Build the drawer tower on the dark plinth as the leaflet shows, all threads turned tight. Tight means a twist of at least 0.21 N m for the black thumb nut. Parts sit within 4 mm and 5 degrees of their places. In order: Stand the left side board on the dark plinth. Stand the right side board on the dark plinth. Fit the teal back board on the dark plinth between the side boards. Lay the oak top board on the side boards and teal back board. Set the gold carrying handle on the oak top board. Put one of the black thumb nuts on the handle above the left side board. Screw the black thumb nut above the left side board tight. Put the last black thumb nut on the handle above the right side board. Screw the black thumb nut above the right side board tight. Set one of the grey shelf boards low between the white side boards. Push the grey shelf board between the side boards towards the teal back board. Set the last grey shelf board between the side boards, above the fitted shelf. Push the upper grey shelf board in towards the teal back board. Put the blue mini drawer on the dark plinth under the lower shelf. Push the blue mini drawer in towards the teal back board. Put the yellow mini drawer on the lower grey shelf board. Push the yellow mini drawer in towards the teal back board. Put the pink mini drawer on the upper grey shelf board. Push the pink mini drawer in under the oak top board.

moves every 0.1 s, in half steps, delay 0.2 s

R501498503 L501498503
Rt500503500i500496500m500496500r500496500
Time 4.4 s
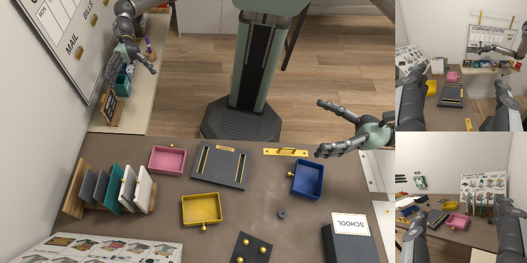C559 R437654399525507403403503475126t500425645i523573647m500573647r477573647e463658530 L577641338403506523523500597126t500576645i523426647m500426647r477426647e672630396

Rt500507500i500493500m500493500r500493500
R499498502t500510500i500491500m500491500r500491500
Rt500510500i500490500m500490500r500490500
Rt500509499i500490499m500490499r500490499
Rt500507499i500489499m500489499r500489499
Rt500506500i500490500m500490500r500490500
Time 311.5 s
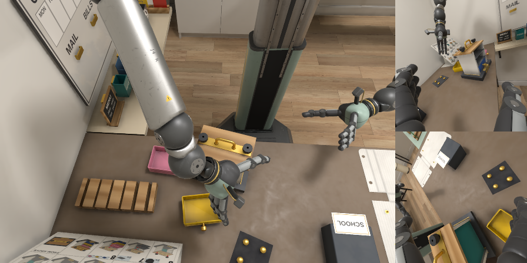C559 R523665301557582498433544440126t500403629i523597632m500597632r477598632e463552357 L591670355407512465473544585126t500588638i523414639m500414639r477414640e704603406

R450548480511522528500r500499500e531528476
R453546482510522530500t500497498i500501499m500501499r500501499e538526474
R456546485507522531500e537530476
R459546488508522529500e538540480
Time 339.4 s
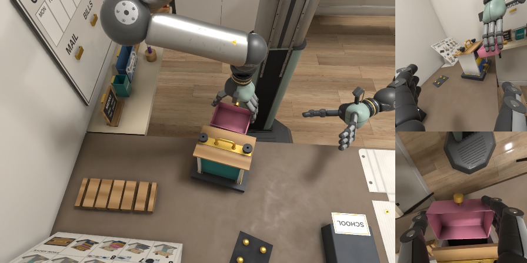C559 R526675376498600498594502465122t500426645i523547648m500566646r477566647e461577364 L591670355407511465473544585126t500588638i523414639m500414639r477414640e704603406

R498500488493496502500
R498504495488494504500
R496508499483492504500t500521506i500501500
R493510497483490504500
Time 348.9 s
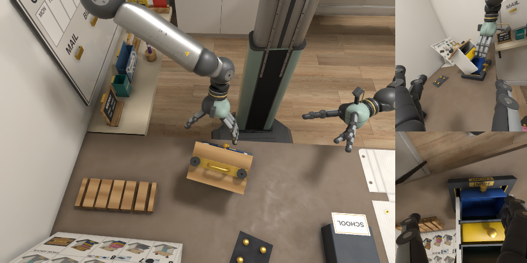C559 R505687361488592464596501472126t500413638i523585640m500586639r477586639e443578388 L591670355407512465473544586126t500577645i523398630m500426646r477399630e704603406

Re493512523
R501500503e489518534
Re492520538
Re492518536
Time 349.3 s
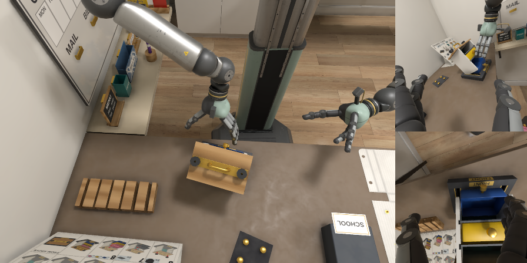C559 R505687361488592464596501472126t500413638i523585640m500586639r477586639e442581393 L591670355407512465473544586126t500576645i523398629m500426647r477399631e704603406

Re493516534
Re494516532
Re496516531
R501498503e498516532
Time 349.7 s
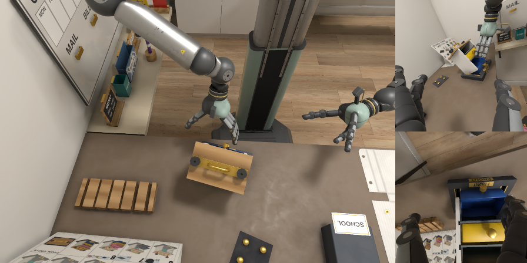C559 R505688361488592464596501472126t500413638i523585640m500586639r477586639e441584400 L591670355407512465473544586126t500576645i523398629m500426647r477399631e704603406

Re498516532
Re498516532
Re500516532
Re503516531
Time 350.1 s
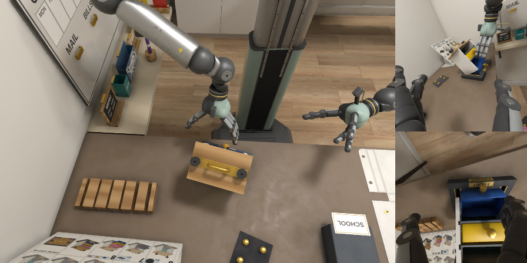C559 R505687361488592464596501472126t500413638i523585640m500586639r477586639e441587405 L591670355407512465473544586126t500576645i523398629m500426647r477399631e704603406

Re503518531
R502500501e505520532
Re504518534
Re506518535
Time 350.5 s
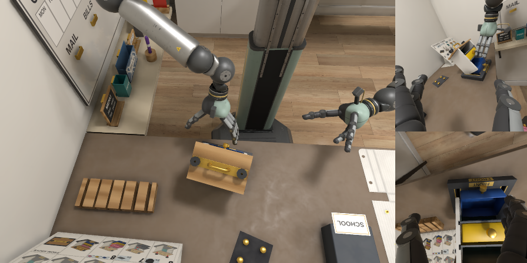C559 R505688361488592464596502472126t500413638i523585640m500586639r477586639e441592414 L591670355407512465473544586126t500576645i523398629m500426647r477399631e704603406

R501498503e507520537
R501498503e509520538
Re511520539
Re514522542
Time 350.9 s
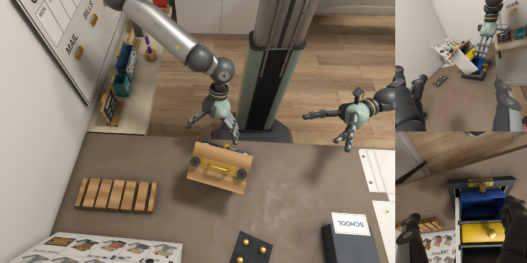C559 R505687361488592464596501472126t500413638i523585640m500586639r477586639e443596422 L591670355407512465473544586126t500576645i523398629m500426647r477399631e704603406

Re517524545
Re518524546
R502498501e523524546
Re525526546
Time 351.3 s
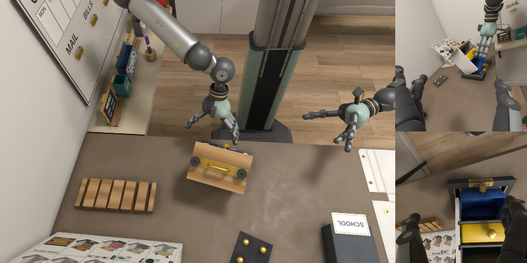C559 R505688361488592464596502472126t500413638i523585640m500586639r477586639e446601432 L591670355407512465473544586126t500576645i523398629m500426647r477399631e704603406

Re528526548
R502498501501500498500e532528549
Re535526548
Re537524547
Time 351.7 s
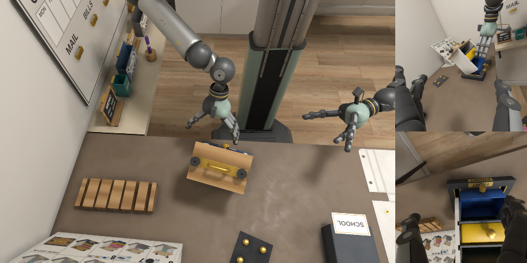C559 R505688361488592464596501472126t500413638i523585640m500586639r477586639e451605440 L591670355407512465473544586126t500576645i523398629m500426647r477399631e704603406

Re540524546
Re543524545
R501498503e542522540 L499498502t500498500m500501500r500498498
R505498515e511500521 L482496491501502498500t500495500m500505500
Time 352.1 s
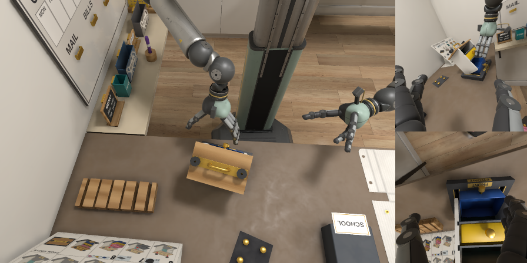C559 R505688361489593464596501472126t500413638i523585640m500586639r477586639e462612453 L591670355407512465473544586126t500576645i523398629m500426647r477399631e704603406

R510498530e471474497 L459492479504504495500t500492500m500508500
R513498544e441456475 L447488471506506491500t500490500m500510500
R517500556e436454460 L443490469506508490500t500489500m500510500
R517500565e449464456 L447490471507508488500t500491500m500510500
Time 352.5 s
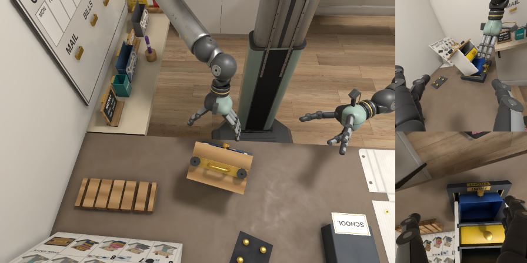C559 R508687367488593464596501472126t500413638i523585640m500586639r477586639e459609454 L584669351407516468477543587115t500568645i523398629m500435647r477400632e702604402

R518498569e479488472 L453492473509508488500t500493500m500510500
R518498569e510510502 L455490473509508488500t500494500m500511500
R519498566 L452488470510510487500t500494500m500511500
R516500558 L450488469510510485500t500493500m500511500
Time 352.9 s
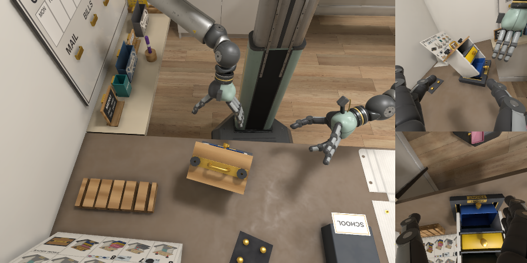C559 R512687381489593464596501472126t500413638i523585640m500586639r477586639e453605449 L573668344407525475486539591093t500558645i523398629m500447647r477400632e697606392

R510500545 L446486468510510485500t500493500m500511500
R507500526 L446486468510510485500t500492500m500511500
R502500512 L448486469510510485500t500491500m500511500
L447482471510510485500t500491499m500512499
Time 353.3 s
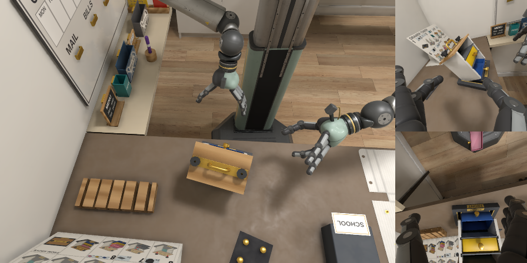C559 R514687390489593464596501472126t500413638i523585640m500586639r477586639e457607454 L563666338408536483496533594075t500552646i523398629m500459647r477400632e691605384

L447482471510510485500t500491499m500506499e445480433
L447482471510510485500t500492500m500505500
L446480472510510485500t500491500m500504500
L446480474510510485500t500490500
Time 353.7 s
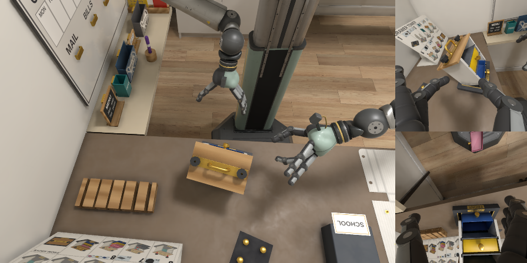C559 R514687391488593464596501472126t500413638i523585640m500586639r477586639e458607455 L550663331413548495508524597053t500541645i523398629m500470646r477400632e677602366

R501498503 L446480472508510484500t500489500
L446482472508510486500t500494499i500501501m500510498r500498498
L446480472508510486500t500499500i500499500m500501500r500497497
L448482475510508485500t500498500
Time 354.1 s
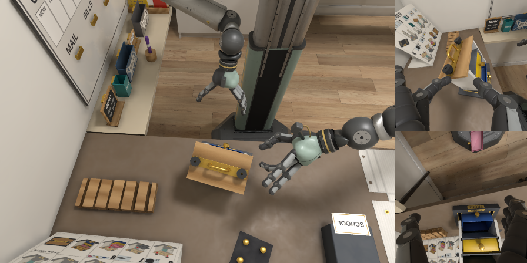C559 R514687391488593464596501472126t500413638i523585640m500586639r477586639e458607455 L538659324419558505517516597038t500531645i523398629m500475646r477400632e661597355

L445482476510508485500t500497500r500496496e407456457
L444484478508508486500r500497497
L445484476508508486500
L448486479507508488500
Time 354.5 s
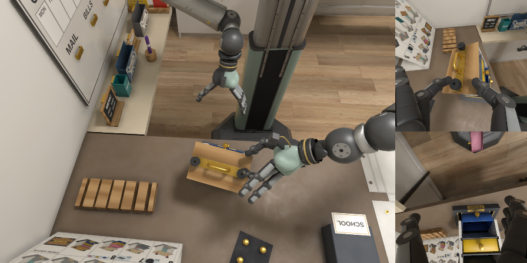C559 R514687391488593464596501472126t500413638i523585640m500586639r477586639e458607455 L525656319426566515525506597036t500529645i523398630m500475646r477400632e642588346

L455488484504506491500r500497498
L471494491503504493500
Lr500497497
L502498501
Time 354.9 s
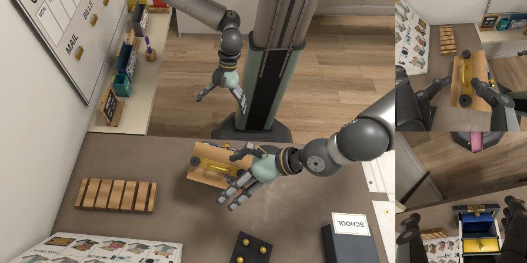C559 R514688391489593464596501472126t500413638i523585640m500586639r477586639e458607455 L516654315432570521530500595036t500528645i523398630m500475646r477400631e626582344

hold
hold
hold
hold
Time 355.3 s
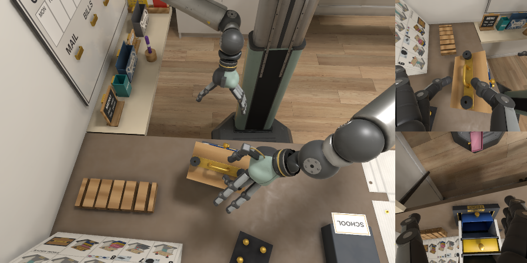C559 R514687391488593464596501472126t500413638i523585640m500586639r477586639e458607455 L516654314433571522530500595036t500528645i523398630m500475646r477398629e622581344

hold
hold
hold
hold
hold
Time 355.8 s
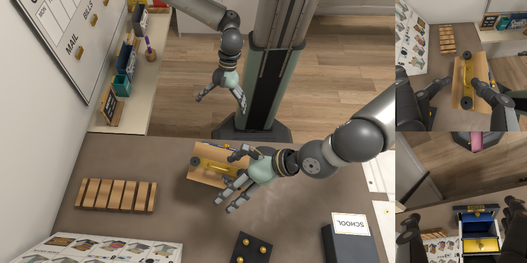C559 R514687391488593464596501472126t500413638i523585640m500586639r477586639e458607455 L515654315433571521530500595036t500528645i523398630m500475646r477398629e622581344

R504498501 L503496503
R506498502
L504496501
hold
L504498501
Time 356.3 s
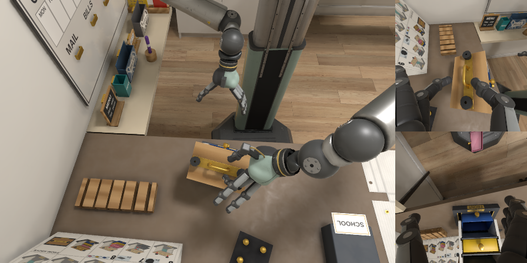C559 R514687391489593464596501472126t500413638i523585640m500586639r477586639e459608455 L515654315433571521530500595036t500528645i523398630m500475646r477398629e622581344

hold
L497508507
L489522513499498502500
L482534519
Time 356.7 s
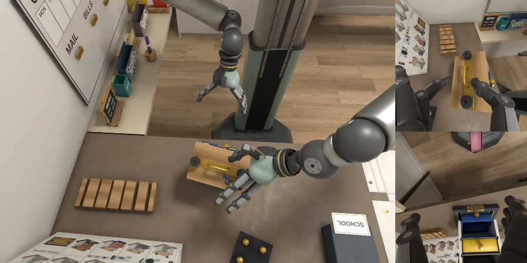C559 R515687391488593464596501472126t500413638i523585640m500586639r477586639e459608455 L515655315433571521530500595036t500528645i523398630m500475646r477398629e622581344

L479538520
L481536516
L485528511
L489518506
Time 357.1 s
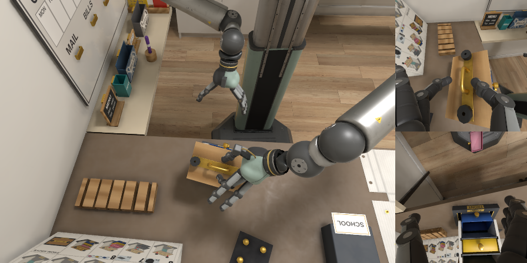C559 R515687391488593464596501472126t500413638i523585640m500586639r477586639e459608455 L511662318432570521529500596036t500528645i523398630m500475646r477398629e618585346

hold
hold
hold
hold
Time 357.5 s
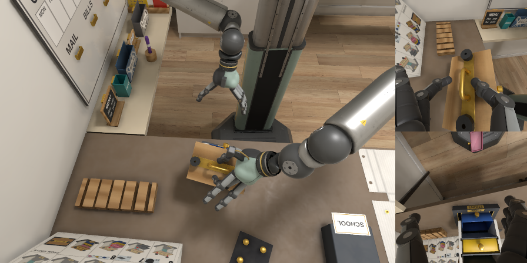C559 R514687391488593464596501472126t500413638i523585640m500586639r477586639e459608455 L509665319432570521529500596036t500528645i523398630m500475646r477398629e614587348

Lt500498500m500501500
L503498503499500497500t500495500m500504500
hold
Lt500495500m500504500
Lt500495500m500504500
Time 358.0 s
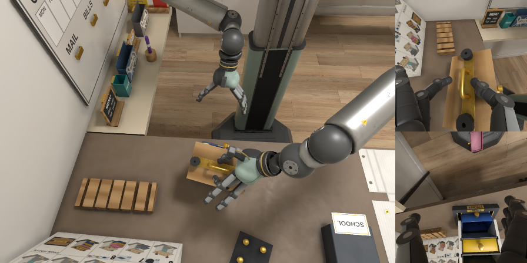C559 R515687391488593464596501472126t500413638i523585640m500586639r477586639e459608455 L509665318433571520529500596031t500526645i523398630m500477646r477398629e614586348

Lt500495500m500504500
Lt500495500m500504500
Lt500495500m500504500
Lt500495500m500504500
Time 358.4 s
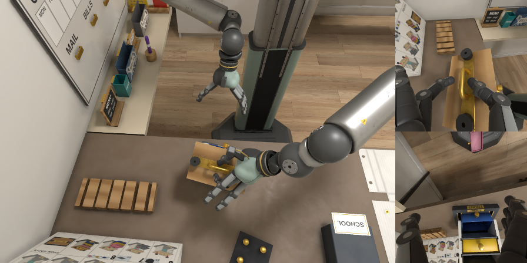C559 R515687391488593464596501472126t500413638i523585640m500586639r477586639e459608455 L509665319433571520529500596021t500520645i523398630m500481646r477398629e614586348

Lt500495500m500504500
Lt500495500m500504500
Lt500495500m500504500
Lt500495500m500504500
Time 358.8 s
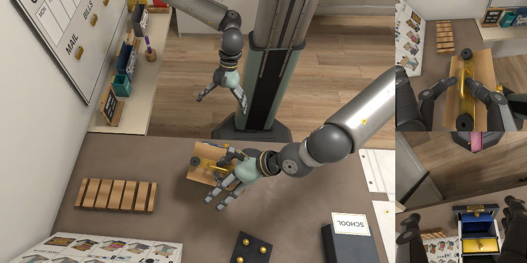C559 R515687391488593464596501472126t500413638i523585640m500586639r477586639e459608455 L509665319433571520529500596011t500515645i523398630m500486646r477398629e614586348

Lt500495500m500504500
Lt500497499m500504498
Lt500490495i500501501m500517492r500504504
Lt500483490i500505504m500528484r500506505
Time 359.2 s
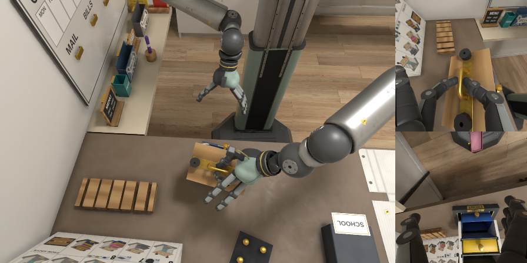C559 R515687391488593464596501472126t500413638i523585640m500586639r477586639e459608455 L509665318433571520529500596005t500511645i523398630m500488647r477398629e614586348

Lt500480488i500508506m500531481r500506505
Lt500480489i500507505m500532481r500506505
Lt500480489i500507505r500506505
Li500507504r500507505
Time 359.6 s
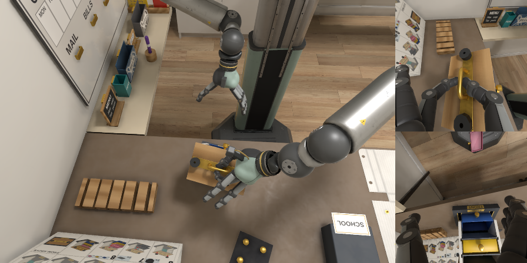C559 R514687391488593464596501472126t500413638i523585640m500586639r477586639e459608455 L509666319433571520529500596001t500509644i523406636m500490645r477404634e614587348

Li500507504
Lt500485493i500507504m500525487r500504503
Lt500491496i500507504m500516493r500506503
Li500507504r500504503
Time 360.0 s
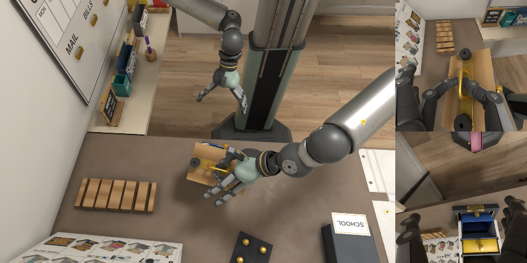C559 R514687391488593464596501472126t500413638i523585640m500586639r477586639e459608455 L509666319433571520529500596001t500509644i523414641m500490646r477410639e614587348

L502492501i500507503
Li500505502r500502501
Lt500488495m500518492r500498499
Lt500486493m500521489
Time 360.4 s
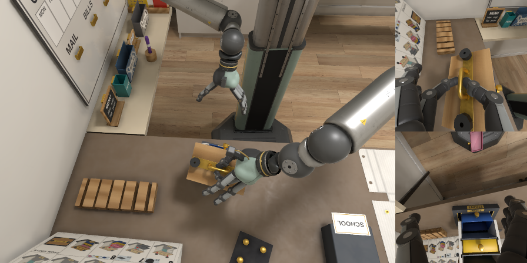C559 R514687391488593464596501472126t500413638i523585640m500586639r477586639e459608455 L509665318433571520529500596002t500510644i523422645m500490646r477415642e614586348

Lt500483492m500525487
L503492503t500480489m500529483
L503490503499500502500t500478487m500532480
L503486503t500477487m500533479
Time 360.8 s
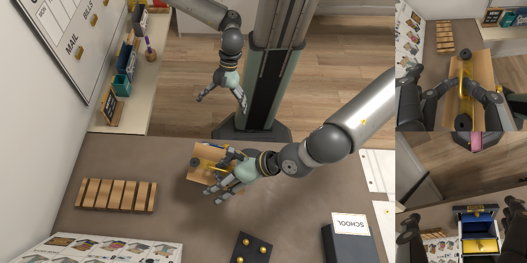C559 R514687391488593464596501472126t500413638i523585640m500586639r477586639e459608455 L509665319433571520529500596001t500510645i523422645m500491646r477413642e614586348

L505482509501500503500
L506480513
L509482521
L511486526
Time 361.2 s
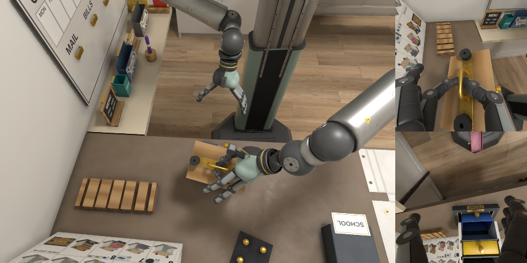C559 R514687391489593464596501472126t500413638i523585640m500586639r477586639e459608455 L509663320432570521529500596000t500509644i523422645m500491646r477413641e616586348

L512490529500502500500e523500496
L511490528e521500495
L511492528t500480489m500527482e522504498
L511494528e522508500
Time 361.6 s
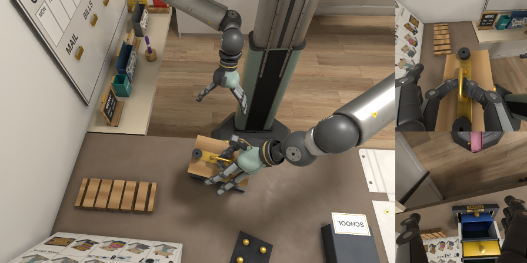C559 R515687391489593464596501472126t500413638i523585640m500586639r477586639e459608455 L511661325432571521530500595000t500506643i523423645m500497643r477413641e622587347

L511494528m500528481e519508501
L511496526m500530480e516508502
L509496525t500483490m500532478e514506503
L509494521e513504501
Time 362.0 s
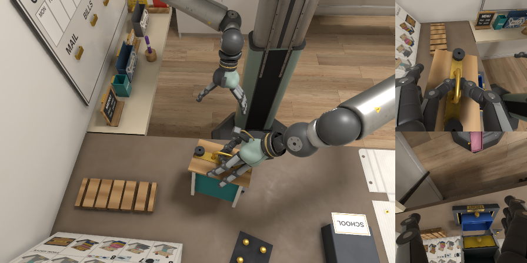C559 R514687391489593464596501472126t500413638i523585640m500586639r477586639e459608455 L513661331432571521530500595000t500502642i523423645m500494646r477413641e628590347

L506496511m500533477e506502500
hold
hold
L503494503m500535476
